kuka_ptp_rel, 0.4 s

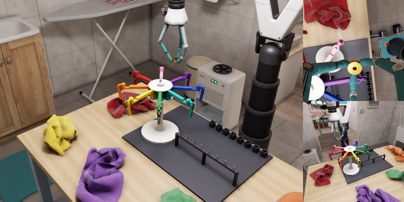R joints 112 61 -111 138 96 -80 -63, 418 -211 266, 1 3 -100, -73 69 2, 24, tips 0 -17 199, 18 10 199, -15 9 199. Torso joints 487. Base. Camera 1308 514 803, -61 -58 -54, -69 72 0

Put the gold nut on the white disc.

PTP_REL {A1 -2.51, A2 -10.17, A3 3.99, A4 -14.86, A5 5.74, A6 -1.55, A7 -41.04}
GRIP(9.0)
SET_middle({middle_x 0.9, middle_y 0.9, middle_z 0.4})
